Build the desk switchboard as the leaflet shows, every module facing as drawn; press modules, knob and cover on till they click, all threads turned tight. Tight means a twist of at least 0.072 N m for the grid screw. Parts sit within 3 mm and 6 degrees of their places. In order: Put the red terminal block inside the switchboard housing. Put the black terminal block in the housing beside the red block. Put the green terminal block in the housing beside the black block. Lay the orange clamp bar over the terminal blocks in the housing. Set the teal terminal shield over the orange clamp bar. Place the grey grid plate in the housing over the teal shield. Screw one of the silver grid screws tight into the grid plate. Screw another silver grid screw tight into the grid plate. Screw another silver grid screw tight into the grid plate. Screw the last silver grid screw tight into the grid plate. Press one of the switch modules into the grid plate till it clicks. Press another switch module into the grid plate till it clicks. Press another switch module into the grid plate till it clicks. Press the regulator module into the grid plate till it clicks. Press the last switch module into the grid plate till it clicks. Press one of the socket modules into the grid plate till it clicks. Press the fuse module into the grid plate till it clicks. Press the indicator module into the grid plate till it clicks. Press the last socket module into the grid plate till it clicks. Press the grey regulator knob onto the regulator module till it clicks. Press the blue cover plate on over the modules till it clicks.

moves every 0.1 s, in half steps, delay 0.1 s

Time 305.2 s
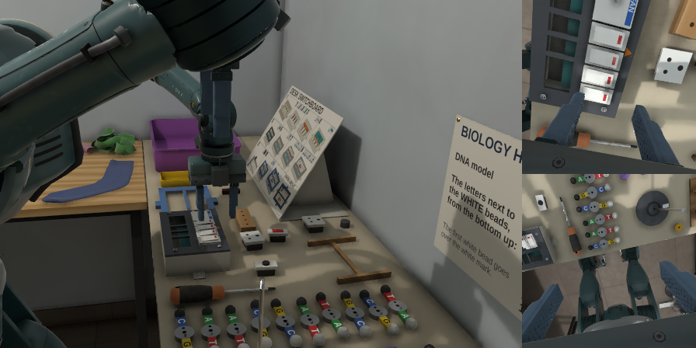C520 R488548420500600500523500403110e492504345 L485615490500600500596500527055e432538539

L571522567500492500500e520508490
Re502504501 L557546552e527514486
L536556531502498499500
L516552512
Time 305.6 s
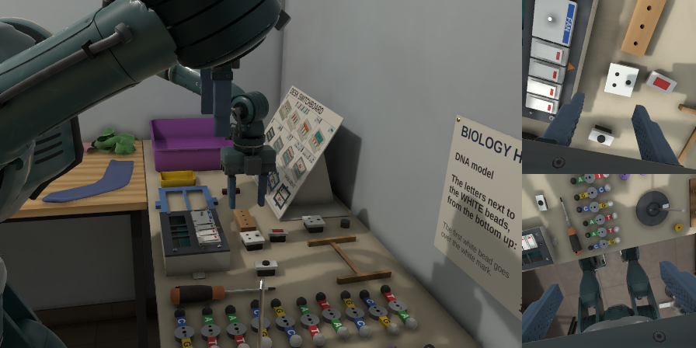C520 R488548420500600500523500403110e493504346 L499618504499600499595501531055e436539537

L503532503
hold
hold
hold
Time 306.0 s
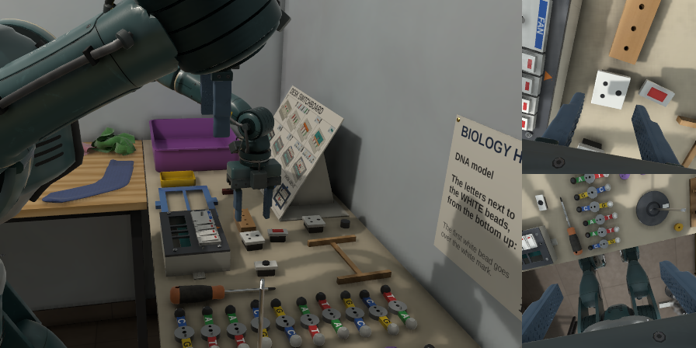C520 R488548420500600500523500403110e493504346 L501625506499600500595500532055e438543536

L502528499
L504556501
L502560499
L502548499
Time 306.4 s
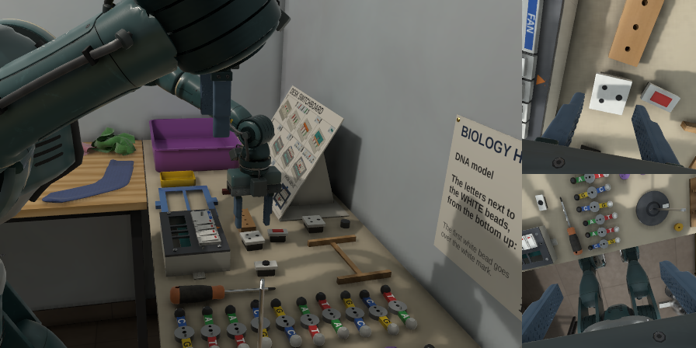C520 R488548420500600500523500403110e493504346 L501631506499600500595500532055e439545535

L500528500
hold
hold
hold
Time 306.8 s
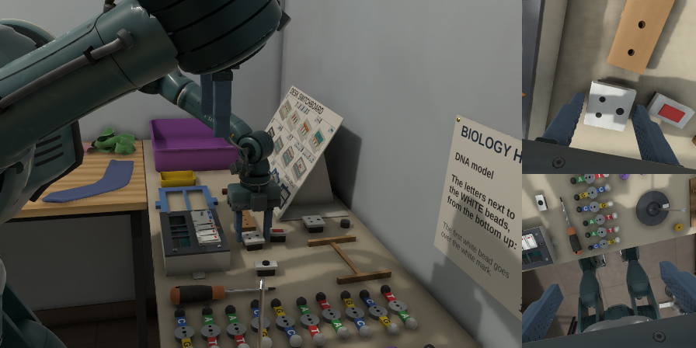C520 R488548420500600500523500403110e493504346 L501637506500600501595500532055e441549534

L500500500500500500478
hold
hold
hold
hold
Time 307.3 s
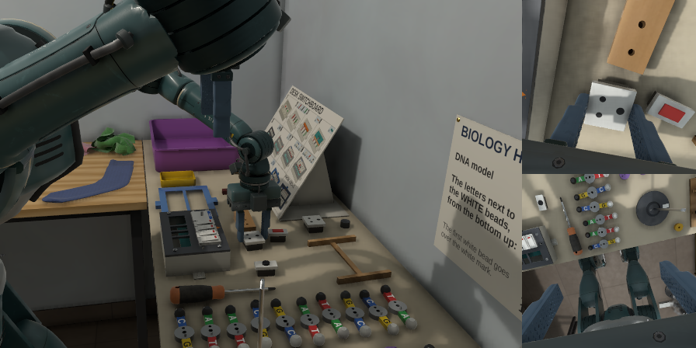C520 R488548420500600500523500403110e493504346 L501637506500600501595500532045e441549534

hold
L500488500
L498466501
L492440502
L480416502
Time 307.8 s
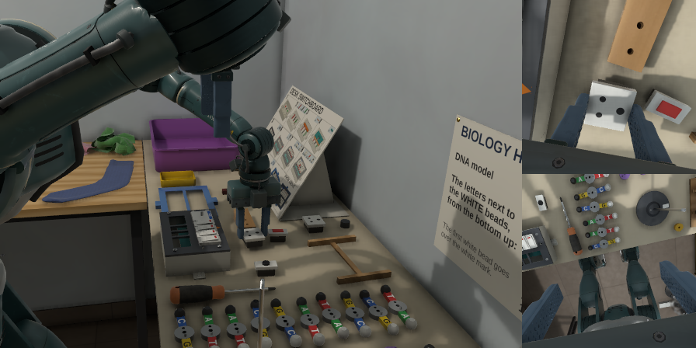C520 R488548420500600500523500403110e493504346 L501634506500600501595500532045e440547534

Re501500502 L462410505500502500500e454454528
L440420507500504500500
L419442509499504502500
L403466509499506502500
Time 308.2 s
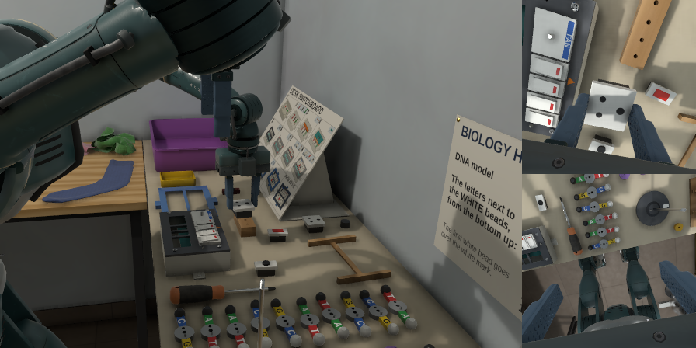C520 R488548420500600500523500403110e493504346 L493616507501600501595499531045e430538540

L395486512
L393498512500506500500
L405512509
L423530508499504502500
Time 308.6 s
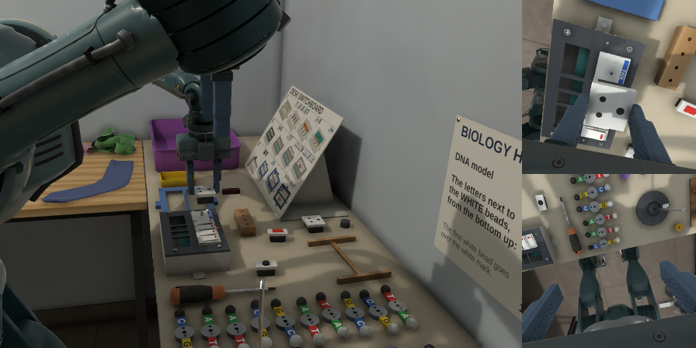C520 R488548420500600500523500403110e493504346 L471611509501600500596499527045e408539546

L449542504
L475546501
L492534500
L498514501
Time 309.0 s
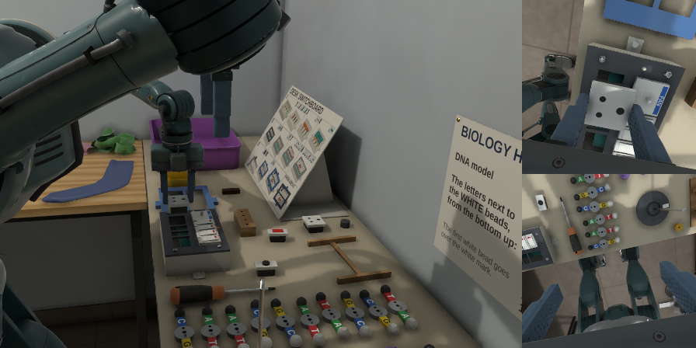C520 R488548420500600500523500403110e493504346 L459619510499600500597501525045e398542547

L500504500
hold
hold
hold
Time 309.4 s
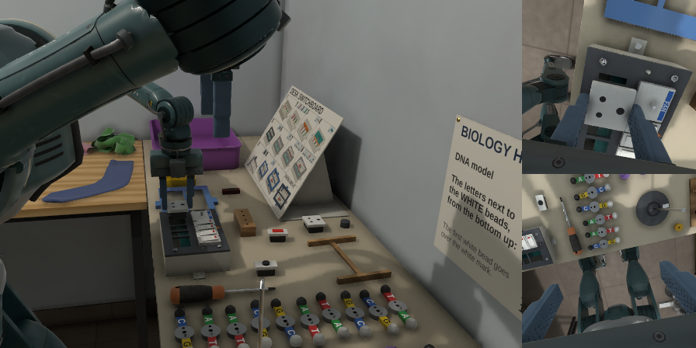C520 R488548420500600500523500403110e493504346 L459621510499600500597501525045e399542547

L501502504
L500508506501500502500
L499512504
L500512500
L500512500
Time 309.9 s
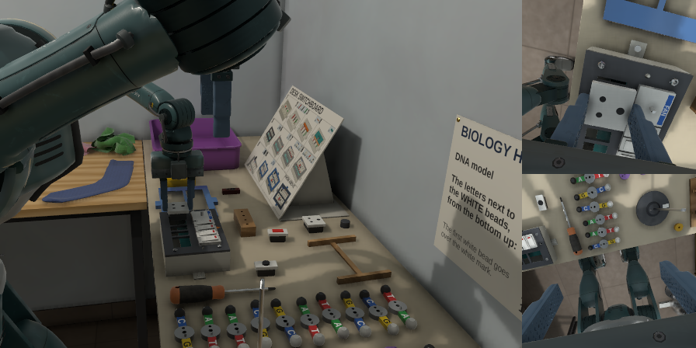C520 R488548420500600500523500403110e493504346 L459623511499600500597501525045e399542547

L500512500
L500514500
L500516500
Le506498500
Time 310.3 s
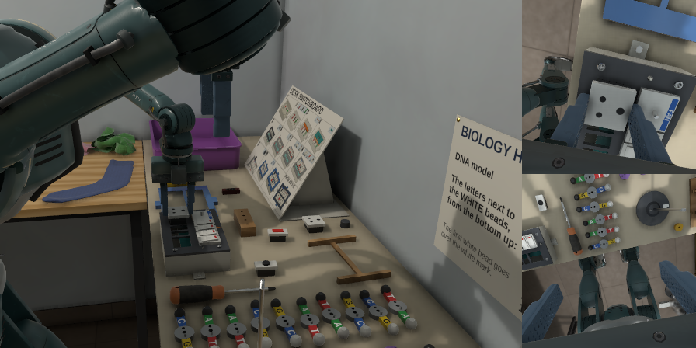C520 R488548420500600500523500403110e493504346 L459625511498600500597502525045e400543547

hold
L500500500
hold
L500500500500500500510
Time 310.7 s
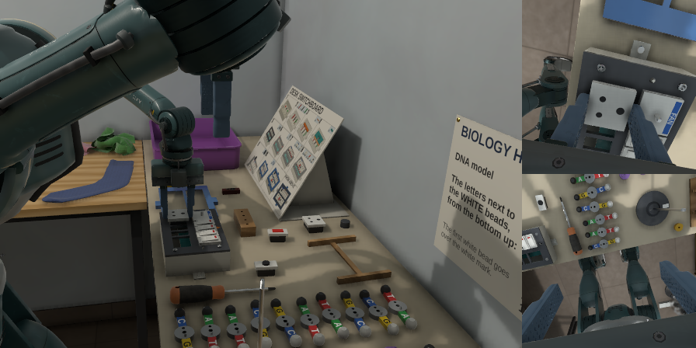C520 R488548420500600500523500403110e493504346 L459627511499600500597501525045e401543547

L500500500500500500507
hold
L500500500
L500498500
L500490500
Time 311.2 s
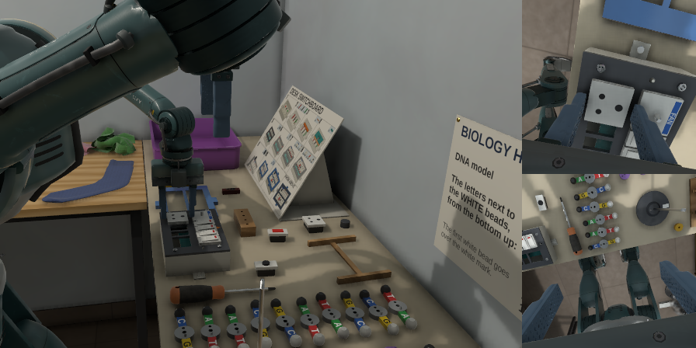C520 R488548420500600500523500403110e493504346 L459627511499600500597501525052e401543547

L500484500
L500488500
hold
hold
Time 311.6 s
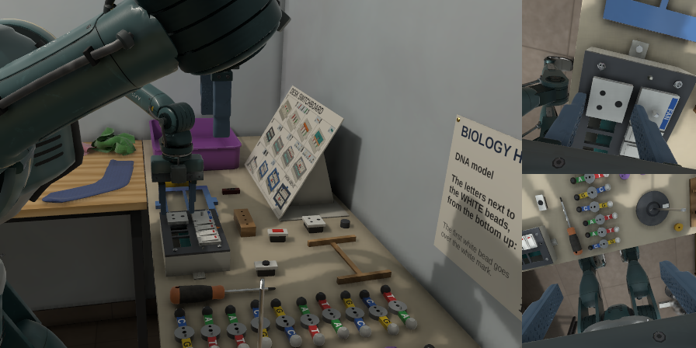C520 R488548420500600500523500403110e493504346 L459624511499600500597501525052e400542547

hold
L500500500500500500460
L500500500500500500460
L500500500500500500460
L500500500500500500462
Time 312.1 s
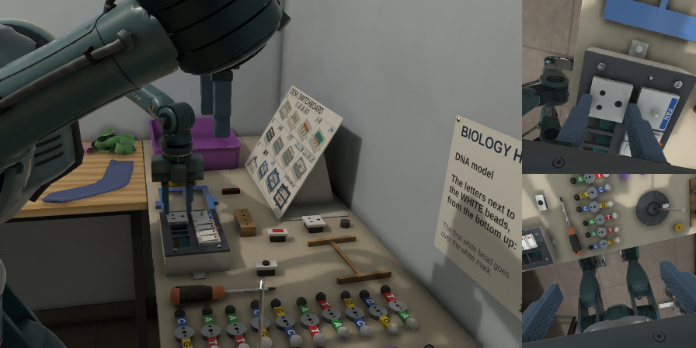C520 R488548420500600500523500403110e493504346 L459624511499600500597501525034e400542547

hold
hold
hold
hold
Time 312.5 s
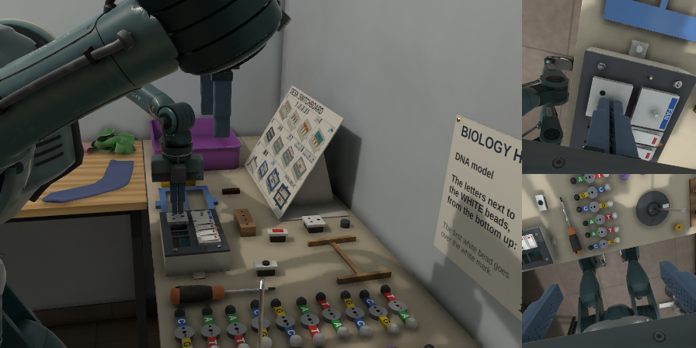C520 R488548420500600500523500403110e493504346 L459624511499600500597501525000e400542547

L500504500
L500510500
L500512500
L500514500
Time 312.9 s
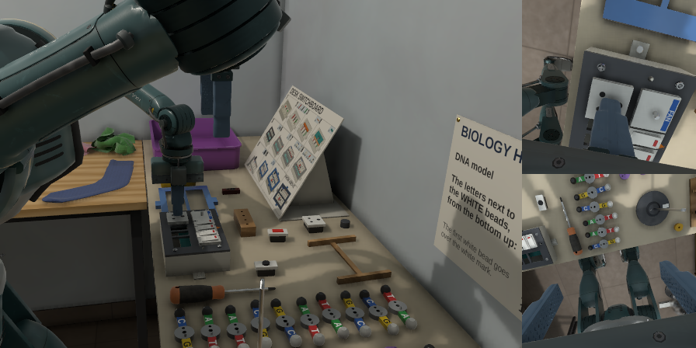C520 R488548420500600500523500403110e493504346 L459626511499600500597501525000e400542547

L500514500
L500514500
L500518500
L500524500
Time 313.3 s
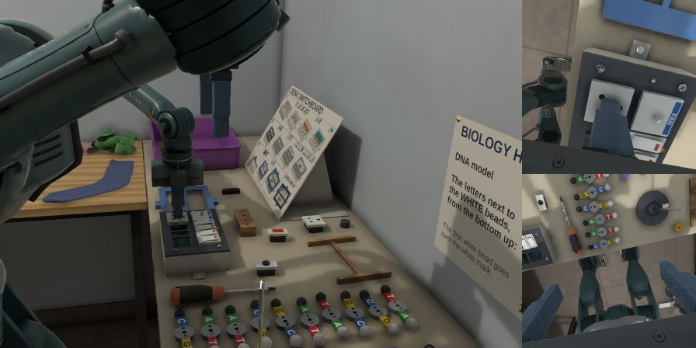C520 R488548419500600500523500403110e493504346 L459627511499600500597501525000e401543547

L500526500
hold
hold
L498502501499500502540
L502476499499500502540
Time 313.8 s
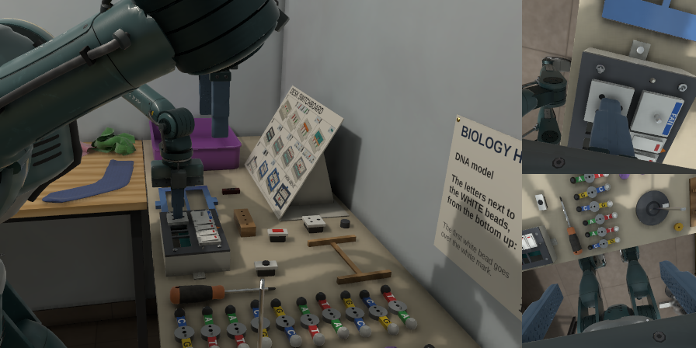C520 R487548419500600500523500403110e493504346 L459627511499600501597501525000e401543547

L514440492500500500540
Re500498500 L527418478500502500540e518476499
L553438462500504500538e561476495
L579470448500504500500e601482483
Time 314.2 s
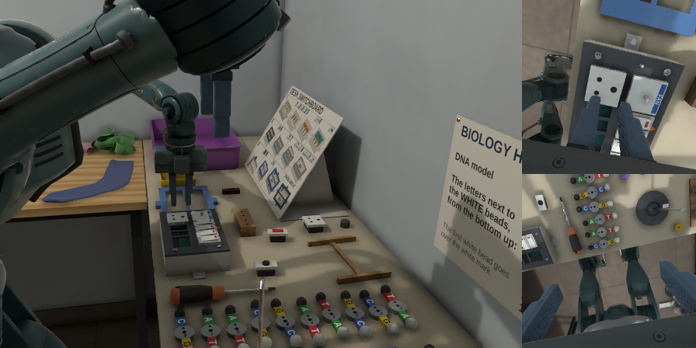C520 R488548420500600500523500403110e493504346 L462616508498600500597502525026e402540547

L589490439500504500500e617486472
L589496439501504498500e612488463
L588500437499506498500
L588500437499506498500
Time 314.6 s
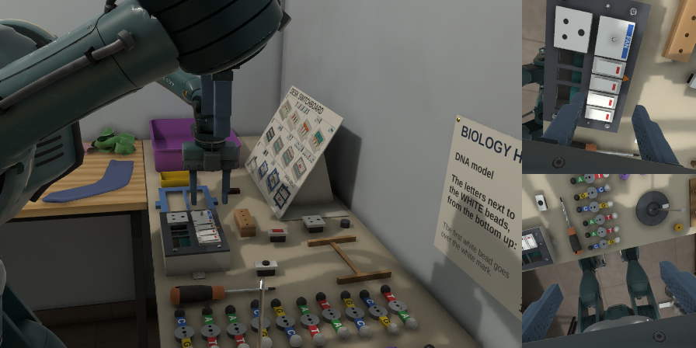C520 R488547420500600500523500403110e493504346 L481612496499600500598501521055e426537542

L589500439
L587504440499504498500
L577524449499506498500
L559544460
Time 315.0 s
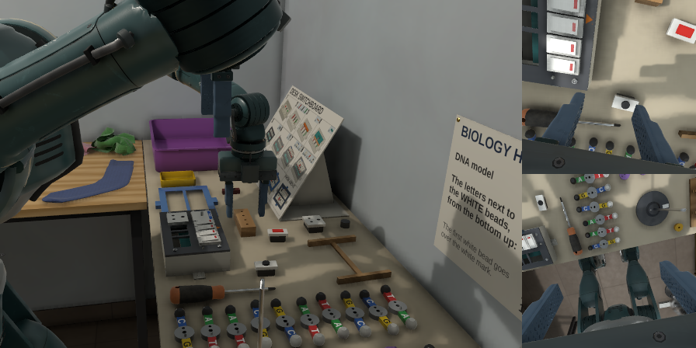C520 R488548420500600500523500403110e493504346 L500613482499600500598501518055e446538530

L535550477
L514546492
L504528499
hold
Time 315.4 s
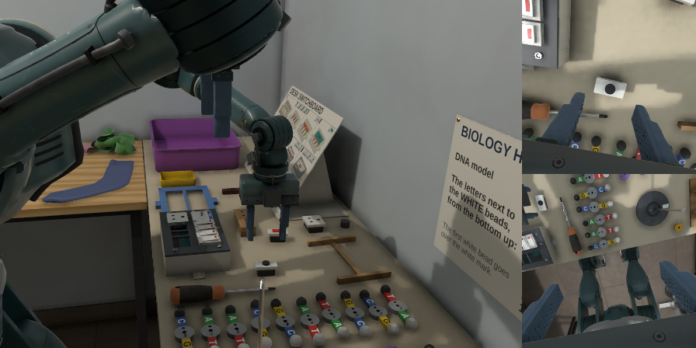C520 R488548420500600500523500403110e493504346 L509623476499600500599501516055e455543522

hold
hold
L500518500
L499538498500502500500
